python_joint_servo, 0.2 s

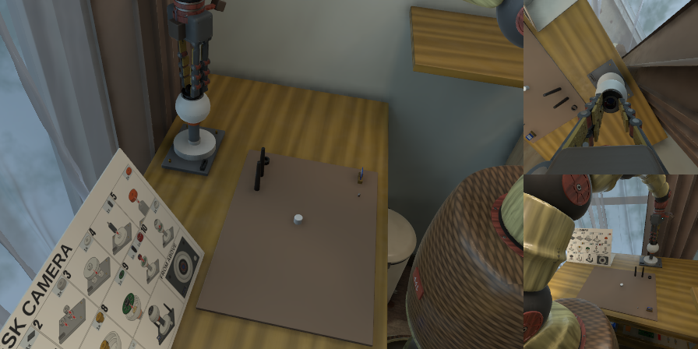R joints 31 45 20 50 0 64 -81, 698 -398 211, 0 0 -100, 77 -64 0, 32. Torso joints 272. Camera 541 537 829, -2 -72 -69, -100 -4 6
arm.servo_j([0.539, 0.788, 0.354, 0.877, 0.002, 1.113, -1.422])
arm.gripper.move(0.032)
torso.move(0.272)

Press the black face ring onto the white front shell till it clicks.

arm.servo_j([0.540, 0.793, 0.357, 0.876, 0.002, 1.105, -1.423])
arm.gripper.move(0.020)
